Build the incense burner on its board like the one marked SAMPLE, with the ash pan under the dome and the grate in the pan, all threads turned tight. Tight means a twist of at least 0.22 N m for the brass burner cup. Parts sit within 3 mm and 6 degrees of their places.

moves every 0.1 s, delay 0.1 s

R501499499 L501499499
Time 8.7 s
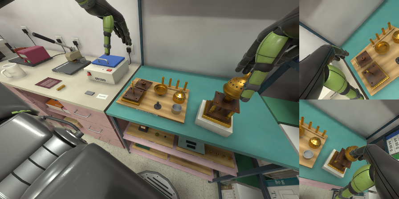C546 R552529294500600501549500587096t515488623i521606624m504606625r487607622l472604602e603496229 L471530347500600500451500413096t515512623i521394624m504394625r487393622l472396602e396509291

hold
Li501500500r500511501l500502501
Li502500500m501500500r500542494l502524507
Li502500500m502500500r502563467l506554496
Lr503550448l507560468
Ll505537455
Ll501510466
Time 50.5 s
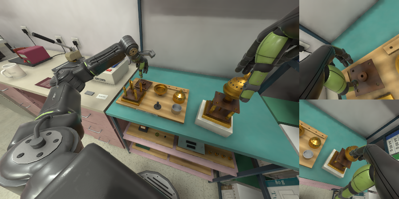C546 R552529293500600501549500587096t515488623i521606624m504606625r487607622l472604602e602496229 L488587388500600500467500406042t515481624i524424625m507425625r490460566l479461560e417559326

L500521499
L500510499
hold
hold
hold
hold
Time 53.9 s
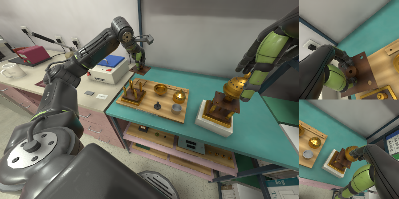C546 R552529293499600500549500587096t515488623i521606624m504606625r487607622l472604602e602496229 L483567379500600501471501404024t515473624i524434626m506435625r490457556l478458551e416553326

L479498454500495499500t503479494i498512496m500508497
L482501459499496500500t503478493i498513496m500509497
L488507472499497500500
L494512484499498500500
L498509493
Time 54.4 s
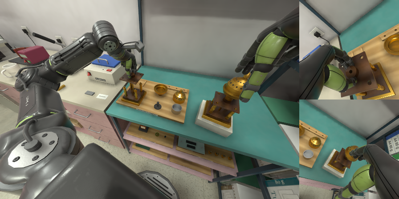C546 R552529294500600501549500587096t515488623i521606624m504606625r487607622l472604602e603497229 L475569360501600501478501402023t515473624i525434626m507435625r490457556l478458551e402551317

hold
L501500498
hold
L501499498500499500500
L500500499500498499500
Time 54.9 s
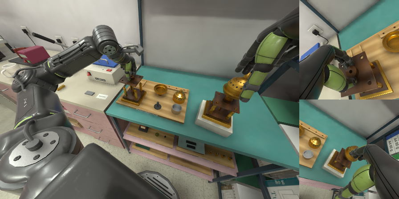C546 R552530294500600501549500587096t515488623i521606624m504606625r487607622l472604602e603497229 L474571359501600500479500402023t515473624i525434626m507435625r490457556l478458551e400552315

L500502499499498498500
L500504499
L500504499
L500505499
L500506499
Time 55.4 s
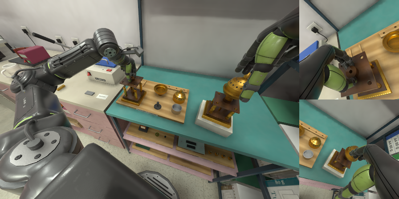C546 R552530294500600501549500587096t515488623i521606624m504606625r487607622l472604602e603497229 L474573359503600499481500402023t515473624i525434626m507435625r490457556l478458551e400552314

L500509498
L500510498
L501508499
L501507499
L501505499
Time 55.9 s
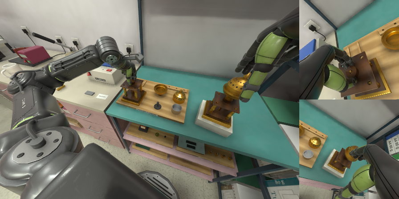C546 R552530294500600501549500587096t515488623i521606624m504606625r487607622l472604602e603497229 L474579359503600499481500402023t515473624i525434626m507435625r490457556l478458551e398553313

L500504498
L500505498
L501506499
hold
Lt504478493
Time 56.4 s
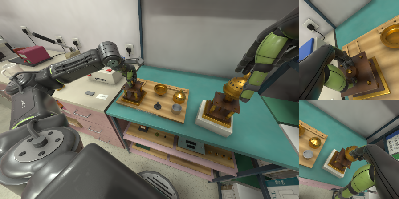C546 R552530294500600501549500587096t515488623i521606624m504606625r487607622l472604602e603497229 L474582359503600500481500402023t514473624i525435626m507435625r490457556l478458551e398553312

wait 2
Lt502489497i499507498m500505498
L500499499t499500500i500501500m500501500
Lt500502500i500498500m500498500
L501497498t500504500i500496500m500496500
L501492498t500509500i500489500m500489500r500501502l500501501
L501486499t501521499i499478499m500477499r500504504l501503503
L504482499501499500500t501529500i499470500m500470500r500501505l500501504
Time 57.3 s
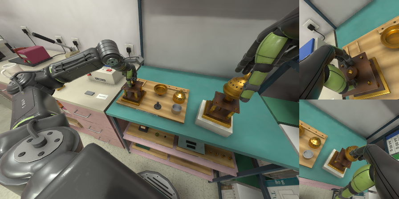C546 R552530294500600501549500587096t515488623i521606624m504606625r487607622l472604602e603497229 L474580359503600499481500402040t514481624i525426626m507427625r490458557l478459551e398553313

L508481500t500524499i499478500m500475500r500501503l500501503
L513480501r500499504l501501505
L517481501i500496499
L524488502500500501500t500502500r500499503l501500504
L530494504r500500502l500500502e530499521
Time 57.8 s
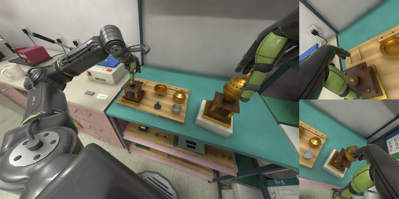C546 R552530294500600501549500587096t515488623i521606624m504606625r487607622l472604602e603497229 L481570360503600500482500402096t515509624i524398626m507397625r490459563l479461558e405553319

L533498504e530499519
L533498503500499501500r500501501e532500518
L532498503r500501501e533498516
L532499503
L532501503501500500500
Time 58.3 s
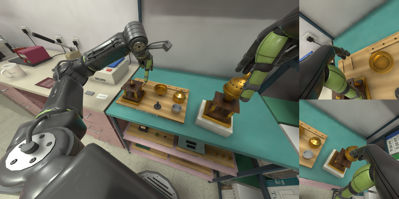C546 R552529294500600501549500587096t515488623i521606624m504606625r487607622l472604602e602496229 L498569363501600499483499401096t515510624i524397625m507397625r490459566l478461559e423552330

L530505503501500501500
L526509503
L522513502
L517518501
L513521500
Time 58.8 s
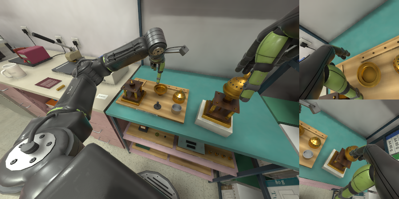C546 R552529294500600501549500587096t515488623i521606624m504606625r487607622l472604602e602496229 L513575365500600499483499401096t515510624i524397625m507397625r490460566l479461560e437554334

L507522500
L502522500
L500521499
L500518499
L500514498
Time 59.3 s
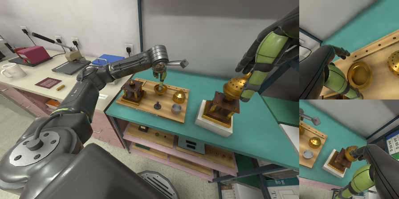C546 R552529293500600501549500587096t515488623i521606624m504606625r487607622l472604602e602496229 L515587366500600500483500401096t515510624i524397625m507397625r490460566l479461560e438560334

L500511498
L500506499
hold
hold
hold
L500503499t500494500i500506500m499505500
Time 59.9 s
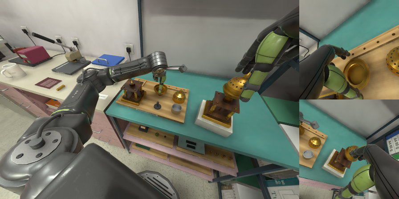C546 R552529294500600501549500587096t515488623i521606624m504606625r487607622l472604602e602496229 L515592366500600500483500401096t515510624i524397625m507397625r490460566l479461560e437562334

L500507499
L500509499t500495500i500505500m500505500
L500507499t500495500i500505500m500505500
L500504499t500494500i500505500m500505500
Lt500494500i499500500m500505500
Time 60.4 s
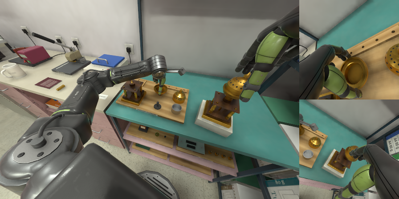C546 R552529294500600501549500587096t515488623i521606624m504606625r487607622l472604602e602496229 L515595366500600500483500401084t515502624i524404625m506404625r490460566l479461560e436564333

Li499502500m500501500
Lt500489501i499506501m500504500r500500498l500499498
Lt501482501i500510501m500508500r500500497l501500497
Lt501480501i500511501m500510500r500500497l501499497
Lt501480501i499511501m500510500r500500497l501499497
Li499511501r500500497
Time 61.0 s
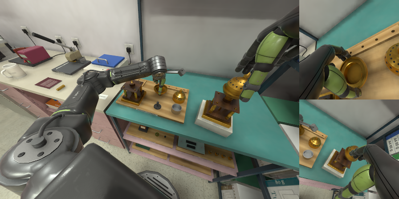C546 R552529294500600501549500587096t515488623i521606624m504606625r487607622l472604602e602496229 L515596366500600500483500401079t515500624i524406625m506405625r490460563l479461557e436564333

Lr500500497l500500498
Lt501480500r500500497l500500498
L500498499
L500489499r500499497l500499498e502491502
L500478499
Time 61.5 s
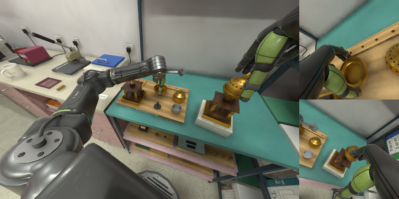C546 R552529294500600501549500587096t515488623i521606624m504606625r487607622l472604602e602496229 L515596366500600500483500401079t515500624i524406625m506406625r490460559l479460553e436564333

L500463499501499500500
L500453498r499499499l500499499
L500447498
L498446498
Re500499500 L488450497e497470500
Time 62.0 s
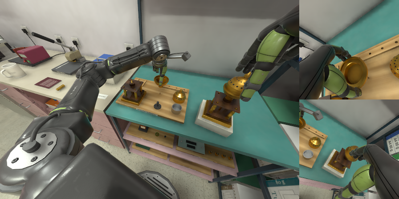C546 R552529293500600501549500587096t515488623i521606624m504606625r487607622l472604602e602496229 L515576366500600500484500401079t515500624i524406625m506406625r490458556l478458551e440554335

L476457495e481465495
L462471493e465476490
L452486491e456493486
L448495490e452502482
L449497490e453505479
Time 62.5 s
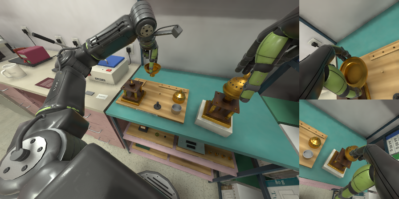C546 R552529293500600501549500587096t515488623i521606624m504606625r487607622l472604602e602496229 L499558363500600500484500401079t515500624i524406625m506406625r490458556l478458551e426543331

L453498491e457505477
L459500492
L472505494
L486510496
L495507498
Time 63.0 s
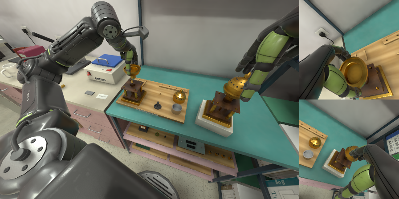C546 R552529294500600501549500587096t515488623i521606624m504606625r487607622l472604602e603496229 L476559359500600501483501401079t515500624i524406625m506406625r490458556l478458551e405545319

hold
hold
hold
L500500498
L500502498
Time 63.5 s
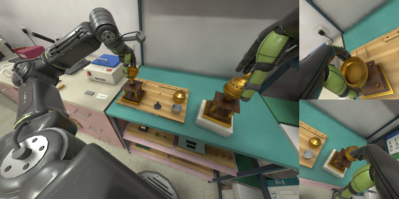C546 R552529294499600500549500587096t515488623i521606624m504606625r487607622l472604602e602496229 L474562359500600500483500401079t515500624i524406625m506406625r490458556l478458551e403546318

L500502498500500501500
L501502499
L501503499
L501503498
L500504498
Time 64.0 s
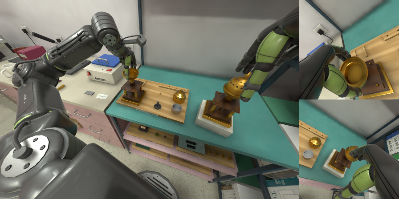C546 R552529294500600501549500587096t515488623i521606624m504606625r487607622l472604602e602496229 L474564359499600500483500401079t515500624i524406625m506406625r490458556l478458551e403547317

L500504498
L500502498
hold
hold
L500499498500510500500
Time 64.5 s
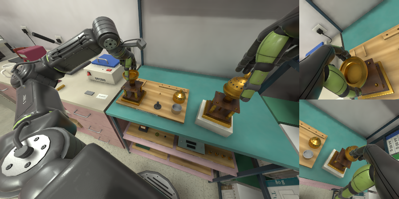C546 R552529294500600501549500587096t515488623i521606624m504606625r487607622l472604602e602496229 L474566359499600500483500401079t515499624i524406625m506405625r490458556l478458551e402547317

L500499498500521500500
L500500498500534500500
L500500498499545500500t499481500r500499499
L500499498499550500500
L500499499499551500500
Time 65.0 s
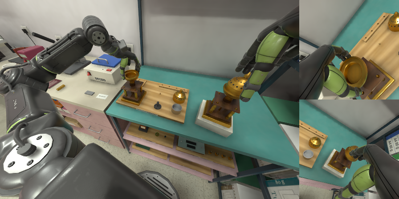C546 R552529294500600501549500587096t515488623i521606624m504606625r487607622l472604602e603496229 L474566359499600500432499427079t515499624i524405625m506405625r490458556l478458551e397548311

L500499499499551500500
L500499499499551500500e516501515
L500499499500550500500
L500499499500550500500
Re500501501 L500499499500551501500e536500527
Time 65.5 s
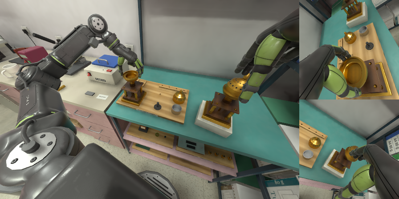C546 R552530294500600501549500587096t515488623i521606624m504606625r487607622l472604602e603497229 L474567359501600500401501515079t514499624i524405625m506405625r490457556l478458551e403551317

L501499499500549501500
L501499499500539501500
Re499501501 L501499498501528500500e520492511
L501499498501523500500e512480505
L501499498501523501500e510470502
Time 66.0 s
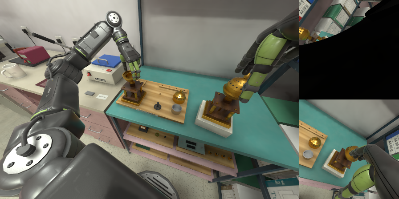C546 R552530293500600500549500587096t515488623i521606624m504606625r487607622l472604602e603496229 L474567359501600499437501578079t514500624i524406625m506406625r490457556l478458551e419549328

L501499499501523501500t501480500e511464500
L501499499500522500500e513463499
L500499499500519500500e513468498
L500499499501511501500
hold
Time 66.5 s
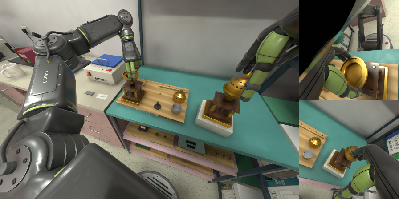C546 R552529293500600501549500587096t515488623i521606624m504606625r487607622l472604602e602496229 L474566359501600499472501596079t515500624i524406625m506406625r490457556l478458551e425530328

hold
hold
L500500499500497500500t500487501i499507501m500506500
L500500499500493500500t500497500i500502500m500502500
L500500498501489500500t500502500i500499500m500499500e491498496
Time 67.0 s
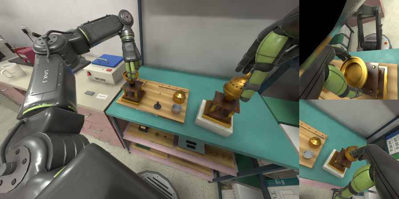C546 R552529294500600501549500587096t515488623i521606624m504606625r487607622l472604602e602496229 L474566359501600499470501595080t515500624i524406626m506406625r490457556l478458551e426530328

L500500499501485500500t500503500i500497500m500497500
L500499499500478500500t501507500i500494500m500493500r500500501l500500501
L501499498500470500500i499494500m500493500r500500503l501502503
L500499498501461500500t500503500i499497500m500497500r500503505l501503504e469506485
L500498498501455500500r500502506l500501504
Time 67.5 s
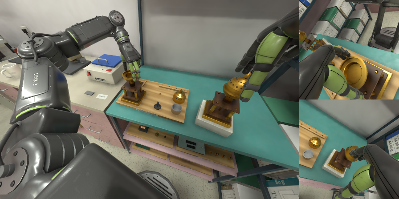C546 R552529294500600500549500587096t515488623i521606624m504606625r487607622l472604602e602496229 L474567359500600500433500574095t516508624i524398625m506398625r490458558l478459553e417531324

L500498498500452499500i500501500r500501503l500501503
L500498498500452499500m500501500r500500502e466510475
L500498498500452500500r500500502l501500502
L501499498500451500500
L501499498500451500500r500500502l500500502
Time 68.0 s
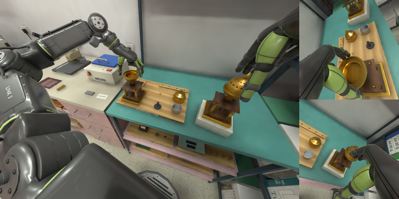C546 R552529294500600501549500587096t515488623i521606624m504606625r487607622l472604602e603497229 L474567359500600499400499492094t515508624i524399625m506399625r490460563l479461557e399536312

L501498498501452500500r500500502
L501499499501452500500r500500502l500500501
L501499499500451499500
L501498499500451500500e507485505
L501498499500451500500
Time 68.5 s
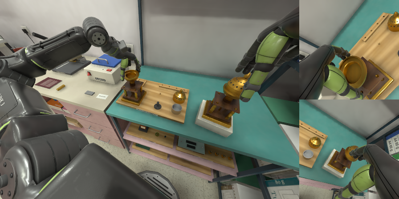C546 R552529294500600501549500587096t515488623i521606624m504606625r487607622l472604602e603497229 L475567359501600499447499415094t515508624i524399625m506399625r490460566l478461559e394540307

L501498499500451500500
L500500499500451501500
L500499499500451501500e535466518
L500499499499451501500
L500499499499451501500
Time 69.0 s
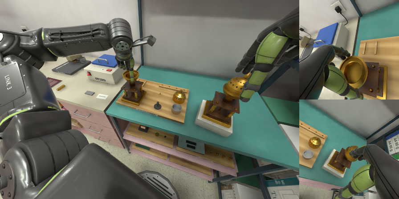C546 R552529294500600501549500587096t515488623i521606624m504606625r487607622l472604602e603497229 L475567359502600499536499407094t515508624i524399625m506399625r490460566l478461559e407525315

L501500499499451501500e542479515
L501499499499451501500e542476509
L501498499500452501500e538481507
L500497498501460501500e529488505
L500499498500471500500e520491502
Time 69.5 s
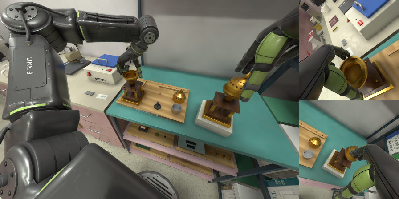C546 R552529294500600500549500587096t515488623i521606624m504606625r487607622l472604602e602497229 L475567359501600499596499472094t515508624i524399625m506399625r490460566l478461559e428513322

L500499499500484500500
L500498499500495500500
hold
hold
L500499499500503500500t500494500i500505500m500505500
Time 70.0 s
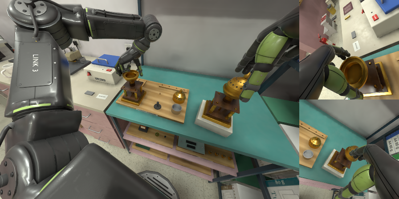C546 R552529294500600501549500587096t515488623i521606624m504606625r487607622l472604602e602496229 L475567359501600499600499492094t515508624i524399625m506399625r490460566l478461559e433511323

L500500499500506500500
L501499498500509500500t500495500i500505500m500505500
L501499498500512500500t500495500i500505500m500505500
L500499499500516500500t499500500i500501500m500505500
L500498499500522500500t499495501i500502500m500501500e486499494
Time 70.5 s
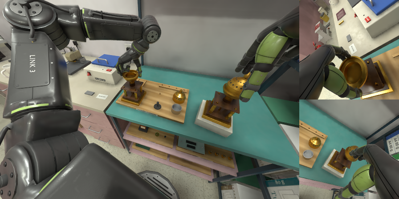C546 R552529294500600501549500587096t515488623i521606624m504606625r487607622l472604602e602496229 L475567359501600499597499476082t516502624i524405625m506405625r490460566l478461559e431511322

L500499499500534499500t500488501i500504501m500503500r500500498l501500499
L500499498500545500500t501480501i500508501m500507500r500500497l501500497
L500499498501549500500t501480501i499509501m500508500r500500497e461515487
L500499499500549499500i499510501m500509500r500500497l501500497
L501499499500550500500r500500497
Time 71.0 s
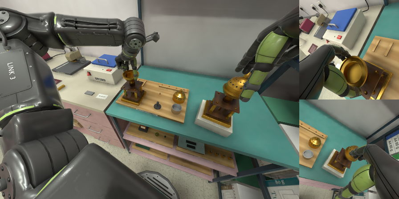C546 R552529294499600501549500587096t515488623i521606624m504606625r487607622l472604602e602496229 L475567359501600499554498416079t515499625i524405625m506405625r490460563l479461556e416515317

L501499499500550500500t500482500r500500497l500500498
L500499499500550500500r500500497l500500498
L501499498500550500500
L501499498500549500500r500499497l500499498
L501499499500548500500
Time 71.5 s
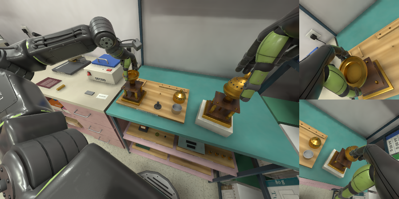C546 R552529294500600501549500587096t515488623i521606624m504606625r487607622l472604602e603497229 L475567359500600498462499407079t514499625i523405625m505405625r490460559l479460553e397533309

L501499499500548500500
L500499499500548500500t502482501r500499499l500499499
L500499499500548500500
L501499498500550500500e513488512
L501499498500551500500r499499499l500499499
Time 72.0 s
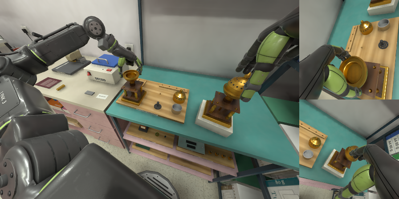C546 R552529294500600501549500587096t515488623i521606624m504606625r487607622l472604602e603497229 L474567359500600499404500474079t515500625i523406626m505406625r490459557l478459551e395539308

L500499498500550500500
L500499498500550500500
L501499498500550500500e536485523
L500499498500550500500
L500499498500550500500
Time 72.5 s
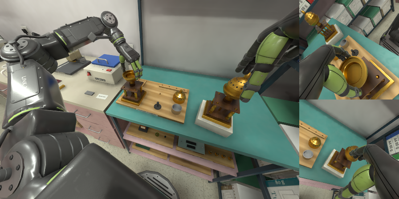C546 R552529293500600500549500587096t515488623i521606624m504606625r487607622l472604602e603497229 L474567359500600500423501564079t515500625i523406626m505406626r490458556l478458551e410531320

L501499498500543500500e535491515
L500499498500532500500
L500498498500519501500
hold
hold
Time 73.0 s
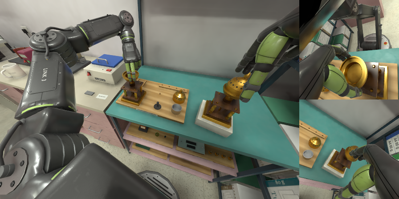C546 R552529293500600501549500587096t515488623i521606624m504606625r487607622l472604602e602496229 L475567359501600499473501596079t516500625i524406626m505406626r490458556l478458551e426527327

hold
hold
L500499498500497500500t500488501i499506501m501505500
L500499498500494500500t500498500i500501500m500501500
L500498498501489500500t501502500i500498500m500498500
L500499498501484500500t501503500i500496500m500496500e488499495
